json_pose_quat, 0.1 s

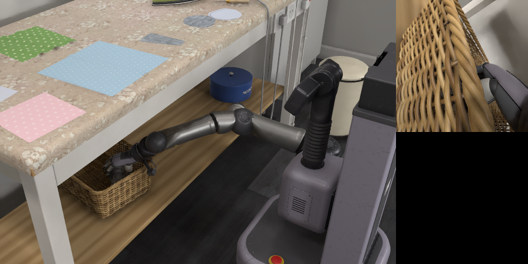R 637 220 64, 30 2 -95, 76 60 26, 50, tips 13 5 105, 18 66 105, 4 69 105, -10 72 103. Camera -253 1091 1060, 45 -70 -56, -84 -54 0
{"arm": {"position": [0.637, 0.220, 0.064], "rotation": [0.132, 0.442, 0.884, 0.080], "gripper": 0.050, "thumb": [0.013, 0.005, 0.105], "index": [0.018, 0.066, 0.105], "middle": [0.004, 0.069, 0.105], "ring": [-0.010, 0.072, 0.103]}}

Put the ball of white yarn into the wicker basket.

{"arm": {"gripper": 0.034, "thumb": [0.013, 0.019, 0.104], "index": [0.017, 0.061, 0.105], "middle": [0.004, 0.064, 0.104], "ring": [-0.010, 0.070, 0.102]}}
